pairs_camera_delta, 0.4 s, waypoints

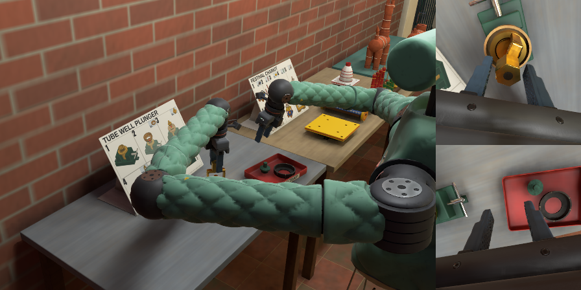R 168 -33 1754, -25 74 62, 65 -35 68, 45. L -6 71 1624, -2 88 48, 38 45 -81, 45. Camera 1008, 2 -88 -48

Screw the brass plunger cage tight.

R: position x=+0 y=+0 z=+0 | L: position x=+0 y=+0 z=+0 rotation rx=+1.1 ry=-43.6 rz=-23.6
